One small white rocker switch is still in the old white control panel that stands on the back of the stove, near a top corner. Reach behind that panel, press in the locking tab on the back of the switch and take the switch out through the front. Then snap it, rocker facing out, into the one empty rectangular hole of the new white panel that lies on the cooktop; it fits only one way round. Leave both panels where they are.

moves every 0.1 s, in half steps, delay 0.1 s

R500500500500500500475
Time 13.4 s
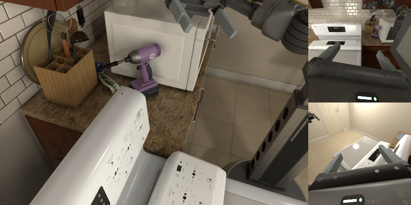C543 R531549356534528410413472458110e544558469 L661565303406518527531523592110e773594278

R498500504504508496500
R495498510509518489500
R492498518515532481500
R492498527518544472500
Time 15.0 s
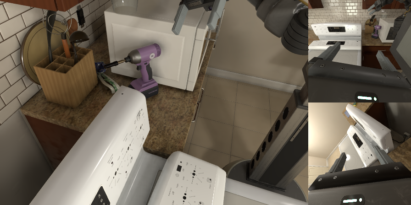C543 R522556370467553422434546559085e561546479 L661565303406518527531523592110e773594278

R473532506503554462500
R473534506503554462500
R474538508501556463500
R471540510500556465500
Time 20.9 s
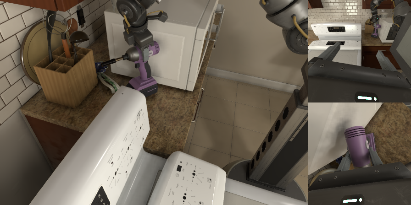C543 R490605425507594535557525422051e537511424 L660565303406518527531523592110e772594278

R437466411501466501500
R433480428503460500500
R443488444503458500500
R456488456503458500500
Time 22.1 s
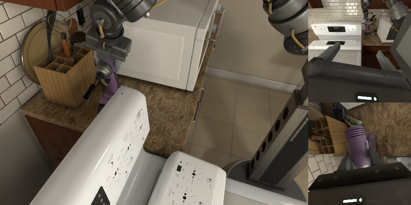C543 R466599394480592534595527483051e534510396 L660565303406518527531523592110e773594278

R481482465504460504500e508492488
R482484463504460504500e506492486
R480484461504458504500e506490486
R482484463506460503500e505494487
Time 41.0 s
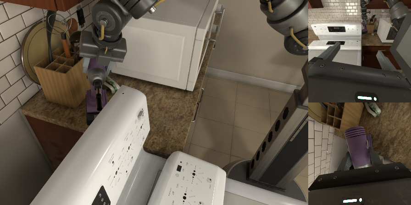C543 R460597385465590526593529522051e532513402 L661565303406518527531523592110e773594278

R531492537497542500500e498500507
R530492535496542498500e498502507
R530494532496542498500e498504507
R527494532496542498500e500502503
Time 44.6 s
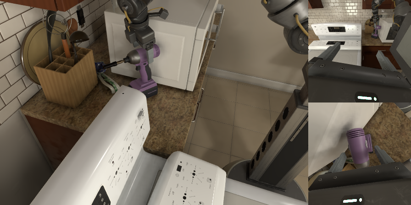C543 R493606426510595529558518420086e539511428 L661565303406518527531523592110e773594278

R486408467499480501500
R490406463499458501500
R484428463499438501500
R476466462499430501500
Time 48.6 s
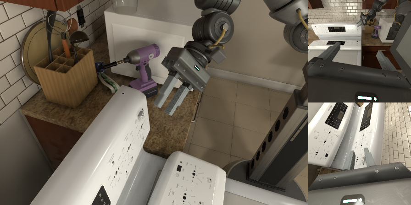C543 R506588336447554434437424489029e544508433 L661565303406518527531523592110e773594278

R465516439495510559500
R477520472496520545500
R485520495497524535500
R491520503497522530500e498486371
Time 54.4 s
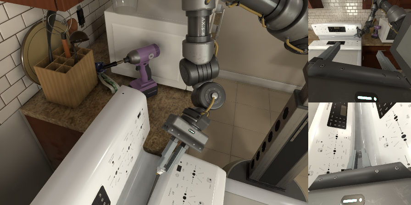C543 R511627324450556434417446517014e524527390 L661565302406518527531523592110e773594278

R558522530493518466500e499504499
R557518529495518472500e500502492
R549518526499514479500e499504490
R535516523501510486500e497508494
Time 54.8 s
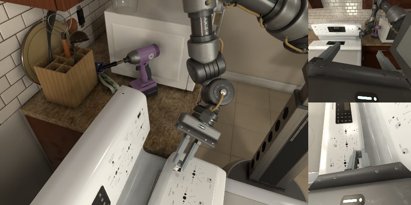C543 R522631330456563436410466529014e524528391 L661565303406518527531523592110e773594278

Re499504496
R505504506500502497500
hold
hold
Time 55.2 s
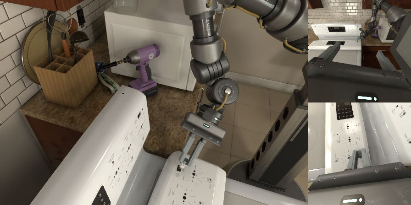C543 R525633332457565438410471532014e524529390 L661565303406518527531523592110e773594278

hold
R499502501
R497508503
R496512504499500499500
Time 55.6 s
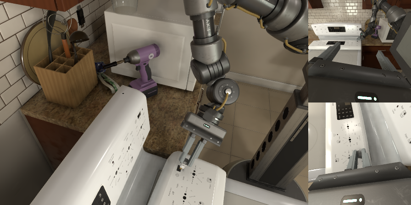C543 R525633332457565438410470532014e524529390 L661565303406518527531523592110e773594278

R494512503
R496510501
R497510500
R497510497
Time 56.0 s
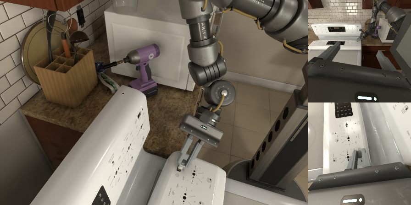C543 R524635332457565438410471532014e522533393 L661565303406518527531523592110e773594278

R496510498
R497510500
hold
R504504502
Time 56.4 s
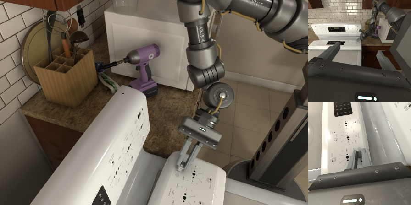C543 R524637332457565438410471532014e521535394 L661565303406518527531523592110e773594278

R506502503
R506502503
R504502502500500497500
R501504501502500493500
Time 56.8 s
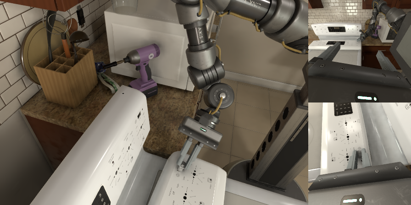C543 R524638332457565437410471532014e520537395 L661565303406518527531523592110e773594278

R499506501506500489500
R494508500508500485500
R494508500511502482500
R494508500509502481500
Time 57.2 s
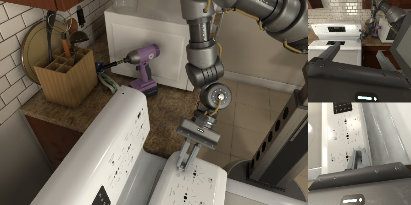C543 R524639332462570440408477531014e523531389 L661565303406518527531523592110e773594278

R494508500508502482500e522466468
R494508500506500486500e509486495
R496508498e500496506
R497504500e497500506
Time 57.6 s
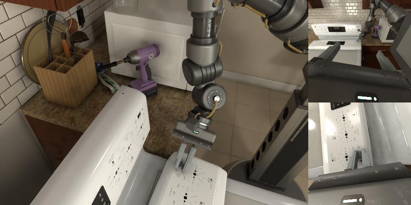C543 R523640332470577444406486531014e527525382 L661565303406518528531523592110e773594278

Re497504503
hold
hold
R500502500501500499510
R500500500501500499507
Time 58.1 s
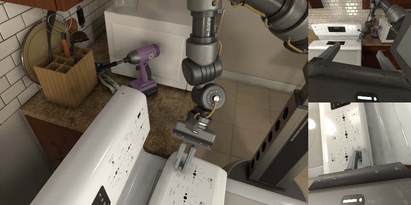C543 R523640332470577444406486531014e527525383 L661565303406518527531523592110e773594278

R500494497
R502488496
R502482496
R504484499
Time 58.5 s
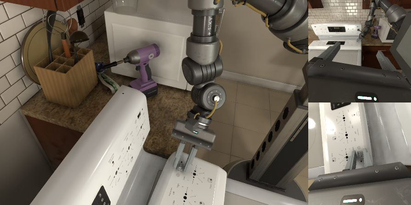C543 R523639332471578444406486530021e528523382 L661565303406518527531523592110e773594278

hold
hold
hold
R499500499500500500490
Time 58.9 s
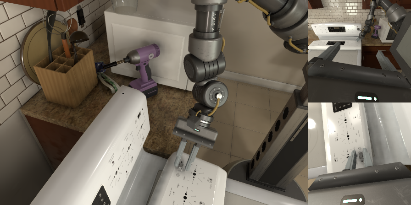C543 R524637332471578444406486531021e529521382 L661565303406518527531523592110e773594278

hold
R500498500
hold
hold
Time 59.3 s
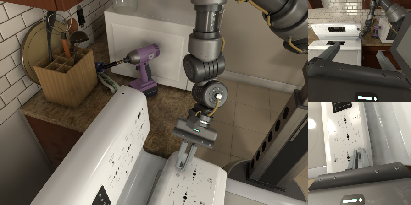C543 R523637331471578444406486531011e529521382 L661565303406518527531523592110e773594278

R500502500
R497506500
R497508500
R497508500
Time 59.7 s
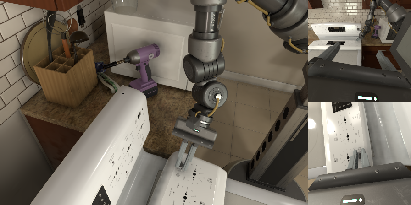C543 R523638331471578444406486531011e529521382 L661565303406518527531523592110e773594278

R499508501
R499510501
R499510501
R500508500
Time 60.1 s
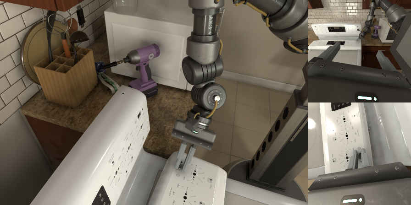C543 R523640331471578444406486530011e528523382 L661565303406518527531523592110e773594278

R500506500
R500510500
hold
R499512501
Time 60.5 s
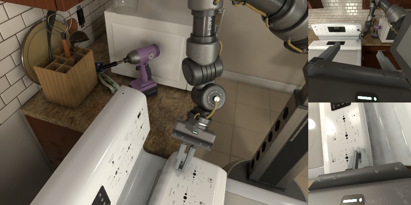C543 R523640332470577444406486531011e527524383 L662565303406518527531523592110e773594278

hold
hold
R500498500
R501480499501500499529
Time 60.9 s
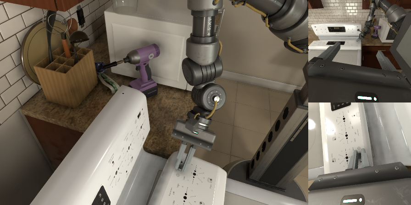C543 R523640332470577444406486531011e527525383 L662565303406518527531523592110e773594278

R505456493e522456515
R508438488500500500540e526446533
R508430482500500500536e527446541
R505430479e527450538
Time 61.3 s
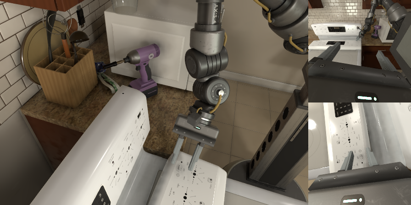C543 R523632330471577444406486531045e530518386 L661565303406518528531523592110e773594278

R501442477e521462532
R499460482e512480527
R499480490e505494517
hold
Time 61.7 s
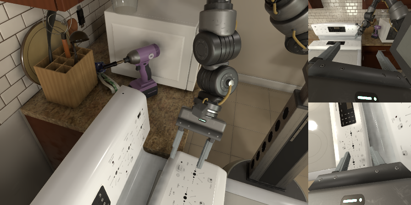C543 R524622326471577444406486530060e534511393 L661565303406518527531523592110e773594278

hold
R500500500
hold
hold
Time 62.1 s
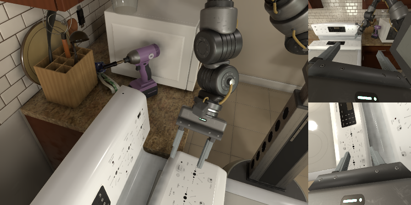C543 R524621326471577444406486530060e535510394 L661565303406518527531523592110e773594278

hold
hold
hold
hold
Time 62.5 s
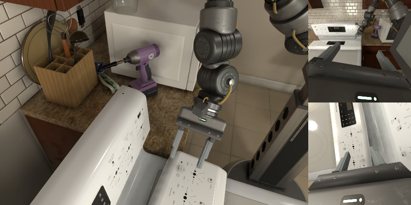C543 R524621326471577444406486531060e535510394 L661565303406518527531523592110e773594278

done
